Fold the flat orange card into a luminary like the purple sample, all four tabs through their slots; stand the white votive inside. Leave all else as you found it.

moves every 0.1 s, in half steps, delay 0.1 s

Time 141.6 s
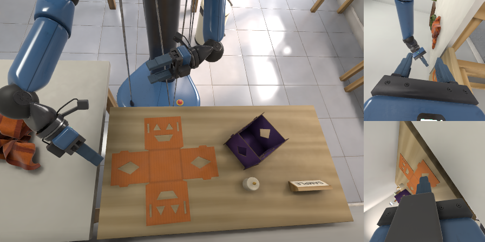C567 R457644278559570460442571540000e429593381 L487630344411500454500600500059e541593441

R508496503499500502500 B481529539
B479532543
B479531541
B483524533
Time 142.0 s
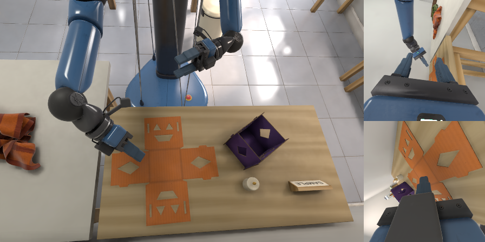C567 R489644282562571467437571533000e447593381 L512630351417499444499600500059e551593453

L492500498499500497500 B490515521
L488500496
L490500494
hold
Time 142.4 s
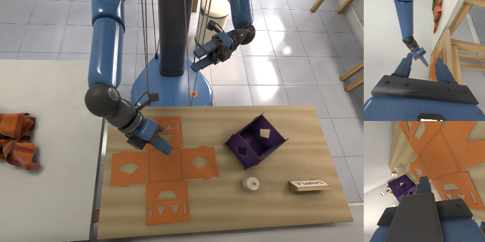C567 R503644286564571470436571529000e459593382 L522629356420500440500600499059e558593462

hold
hold
hold
hold
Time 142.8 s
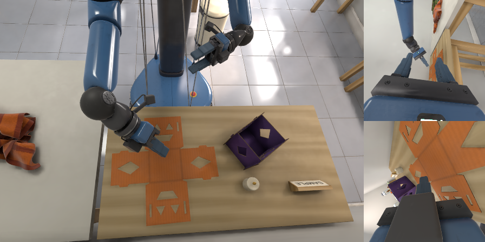C567 R502644285564571470436571530000e458593382 L521630355420500440500600500059e557593461

hold
hold
hold
R499534502 L500520500
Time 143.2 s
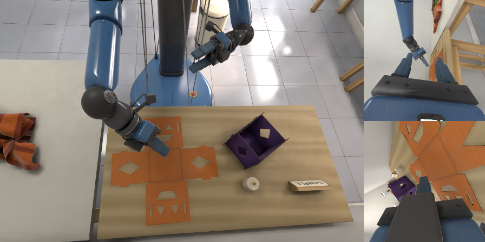C567 R502644285564571470436571530000e458593382 L521630355420500440500600500059e557593461

R499564502 L501538503
R497558501 L500546500
R497536498 L498546499
R498520499 L498546499
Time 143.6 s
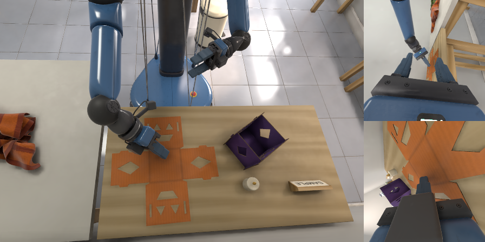C567 R502655286564571470436571530000e458592380 L521638355420500440500600499059e558594458

R501506503 L498546499
R500498516 L499546502
R500500530 L499542502
R498500549 L500526500
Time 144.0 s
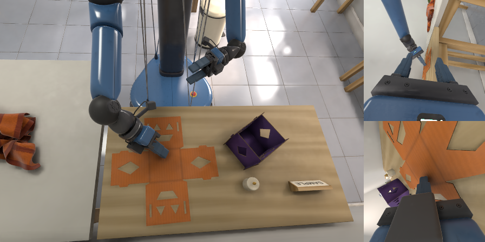C567 R502656288564571470436571530000e458592381 L521648356420500440500600500059e559596452

R498500565
R499500572
R499500572
R497500571
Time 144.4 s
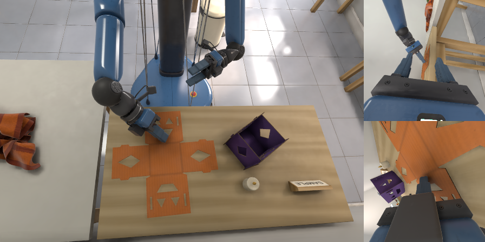C567 R501656302564571470436571530000e457598395 L521650355420500440500600500059e559597450

R499500568
R499500552
R499500534
R499500518
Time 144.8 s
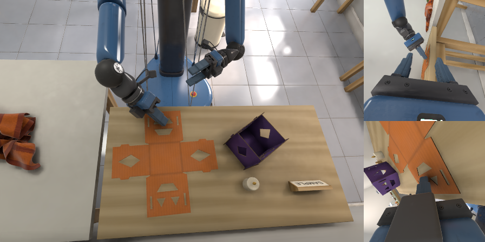C567 R500656315564571470436571530000e456600410 L521650355420500440500600500059e559597450

R501500507
R499500502
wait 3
R500500500
R501502503
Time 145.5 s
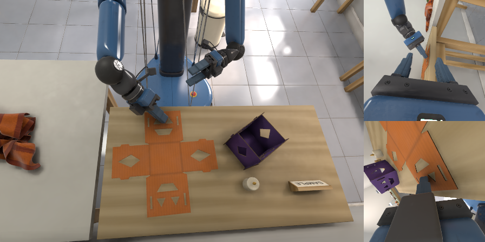C567 R500656316564571470436571530000e456601412 L521650355420500440500600500059e559597450

R499502518
R500502537
R499502555
R499502568
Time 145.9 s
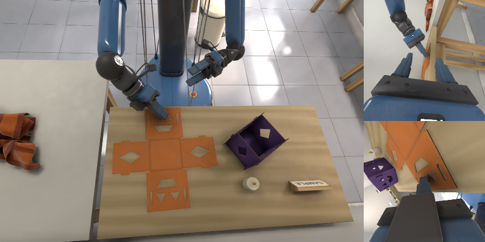C567 R500656321564570470436571530000e455601416 L521650355420500440500600500059e559597450

R499502575
R499502572
R500502557
R501502539 L500500500
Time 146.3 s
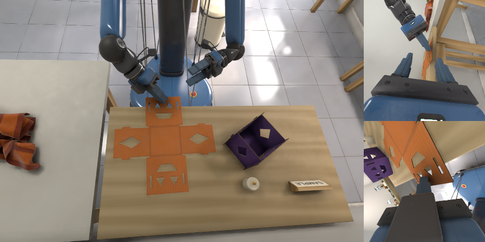C567 R500657337564571470436571530000e454600431 L521650356420500440500600500059e559597450

R501502523
R499500511
R500500504
hold
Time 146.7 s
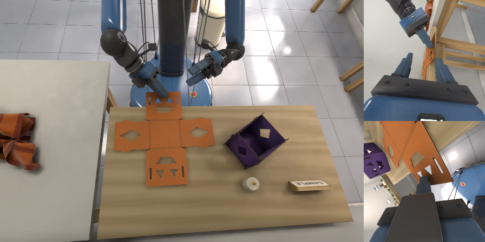C567 R500657341564571470436571530000e453599436 L521650355420500440500600500059e559597450

hold
hold
R499502502
R500502512
R499502522
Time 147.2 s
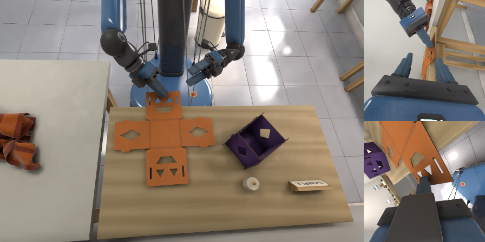C567 R500657341564571470436571530000e453599437 L521650355420500440500600500059e559597450

R499500518
R499500511
hold
R500500500
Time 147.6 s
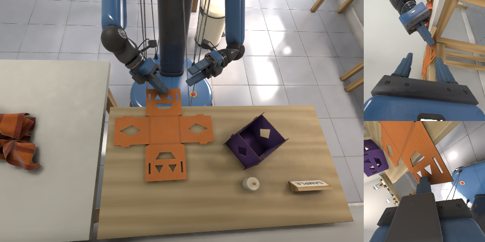C567 R499657345564571470436571530000e453598440 L521650356420500440500600500059e559597450

hold
hold
R491466495497500496510 L472524476500502500489
R483432490496500491513 L445544451500504500478
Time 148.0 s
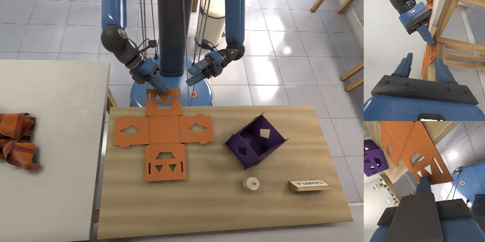C567 R499656345564570470436571530000e453598440 L520651355420500440500600500059e559597450

R473412483494500485500 L440536448502506501500
R464406478492500482523 L448520458503504499467
R457404474488502480500 L450510463501500498500
R451408473488502477524 L453504469500500500460
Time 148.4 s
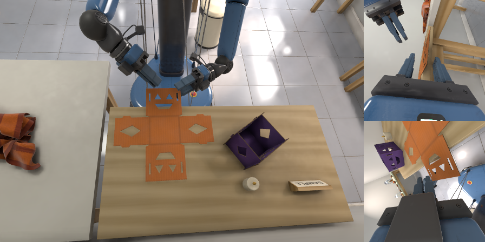C567 R493637341572561466445579526016e456598441 L508657344419500442500600500041e564600435

R438424468488500473500 L470502484500500500467
R425448458485500469509
R417470452483502468500
R413484452484502466509
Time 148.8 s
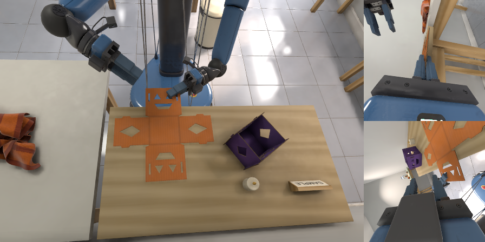C567 R478622333582540460464592517042e460600432 L502658341419500442500600500006e564601429

R412490453483502465500
R411490455483502468509
R412492456485502469500
R419492460486502472500
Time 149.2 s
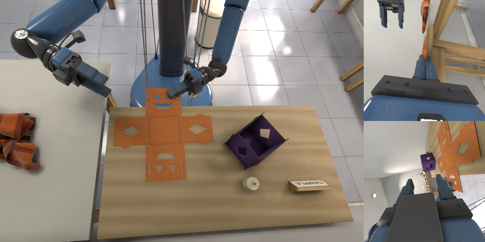C567 R458620322589513456488599506060e453601415 L503658341419500442500600500006e564601429

R450494475491502483500
R483498490497502494500
L500498500
hold
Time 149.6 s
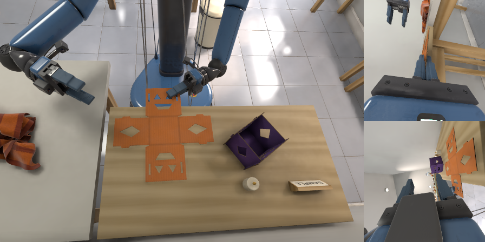C567 R449619317589500454500600500060e445599405 L502658341419500442500600500006e564601429

R502500501
L500500500
L500494500
L501460503498502499500
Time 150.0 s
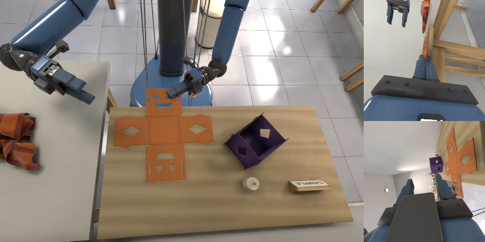C567 R449619318589500454500600500060e445599406 L502658341419500442500600500006e564601429

L502424505496502500500
L502410508493500501500
L501416510493500501500
L502446505
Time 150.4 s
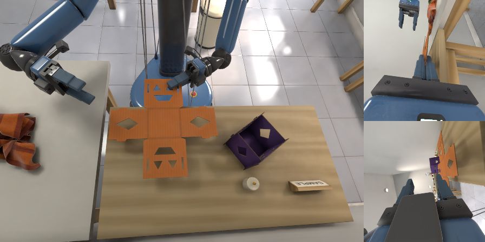C567 R449619318589500454500600500060e445599406 L503642342418499442501600497006e567599439

L500480500
L501496498
hold
L500500500
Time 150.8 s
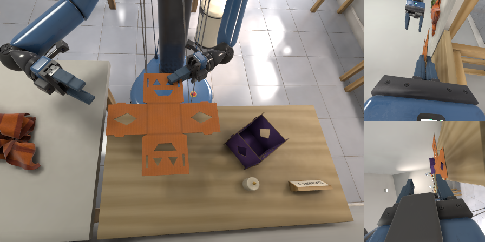C567 R449619317589500454500600500060e445599406 L503637342418498443500600496006e568599443

hold
B500501499
B503508489
B507519472
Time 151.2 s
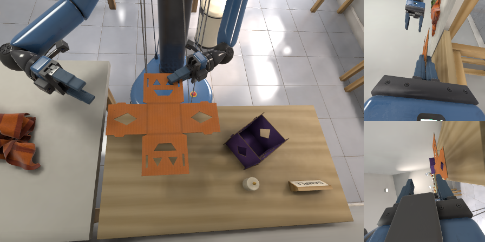C567 R449619318589500454500600500060e445599406 L503637342418498443500600496006e568599443

B512530456
B515537447
B516537447
B513530457
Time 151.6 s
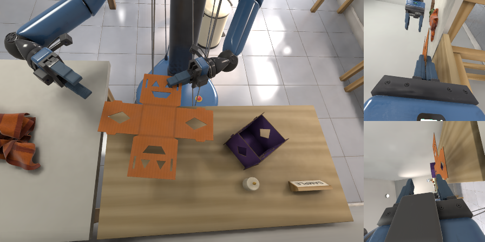C567 R446619322582500442500600500060e453599409 L503637339411498455500600496006e579599432

B508518473
hold
hold
hold
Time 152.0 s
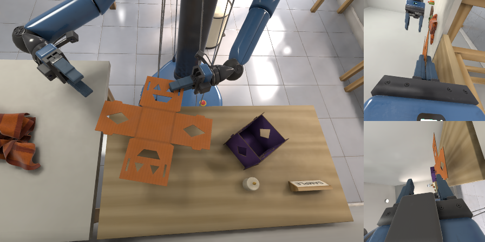C567 R446619323577501437500600500060e459599411 L503638336408498461499600496006e587599422

hold
hold
hold
hold
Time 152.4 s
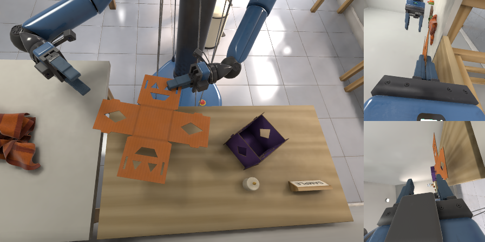C567 R445619324577500437500600500060e458599411 L502637337408498461499600496006e587599422

hold
hold
hold
R507542498 L502498501500502500500
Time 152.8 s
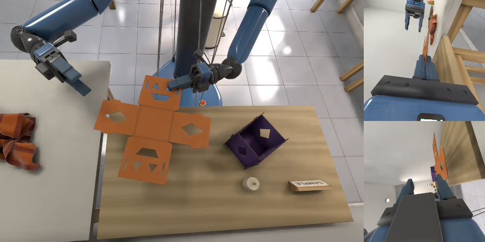C567 R445619324577500437500600500060e459599411 L502637337408498461500600496006e587599422

R515580492500500500489 L504498501502502501500
R533578475 L504498501502502501500
R548558460500500500477
R553534458
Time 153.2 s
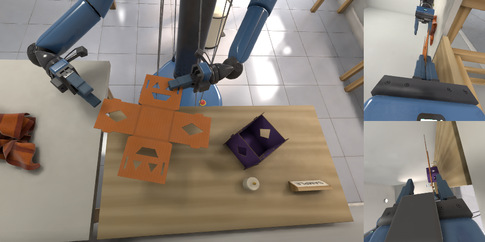C567 R450633320578499437501600500053e456598407 L503637337408498462499600497006e587599423

R550512461501502502480 L500498500
R547502462
R542500467500500500500
R524500478 L500500500
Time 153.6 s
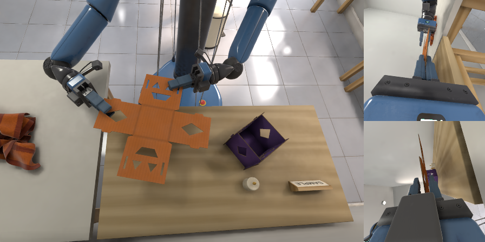C567 R461636311577500437500600500026e458598405 L503637337407498462499600497006e587599423

hold
R500500500
R499500502500500500474
hold
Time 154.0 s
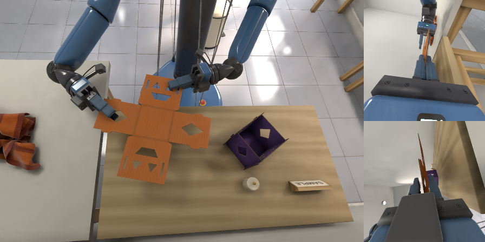C567 R463637310577500437500600500026e459598403 L503637337407498462499600497006e587599423

hold
hold
hold
hold
